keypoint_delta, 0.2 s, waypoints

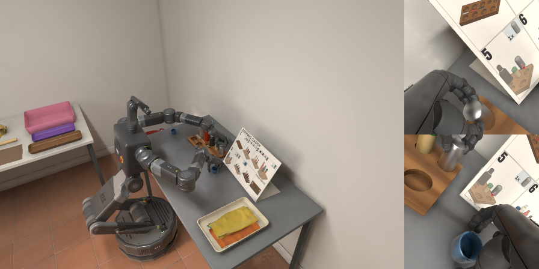R 56 1250 1336, -1 100 0, 87 0 50, 66, tips 15 6 124, 24 87 125, 6 87 125, -10 40 66, -21 39 60. L 114 1201 1513, 2 99 -16, -100 1 -9, 28, tips 16 -24 124, 24 -67 125, 7 -67 125, -10 -43 56, -22 -42 51. Base. Camera 1281, -1 58 81, 100 2 0

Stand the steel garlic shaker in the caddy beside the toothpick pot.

R500499499504500503496500498t500500500i500500500m500500500r500500500l500500500 L501505500514501501485501498t501480494i498511497m499509497r500501500l501500500 B500501501
